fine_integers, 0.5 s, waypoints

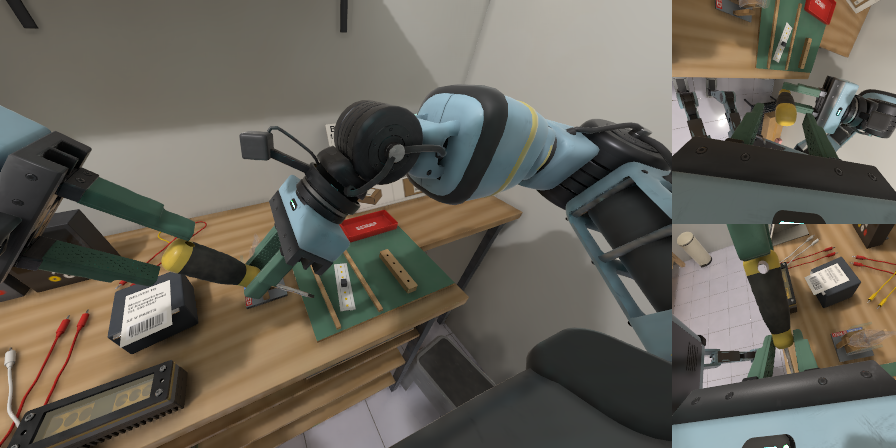R 390 -1 247, 0 71 -71, 100 0 -1, 26. L 392 71 317, 0 -67 -74, 1 -74 67, 55. Base. Head -21 39. Camera 194 -31 471, 72 -28 -63, -36 -93 0
39047,-98,24651,-17607,-17523,-7231,2630,39237,7121,31728,24020,106,11,5545,0,0,0,-3684,6843

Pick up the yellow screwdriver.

39055,-120,24671,-17600,-17520,-7239,0,39175,1668,26004,24022,113,-6,5545,3,15,2,-3685,6841
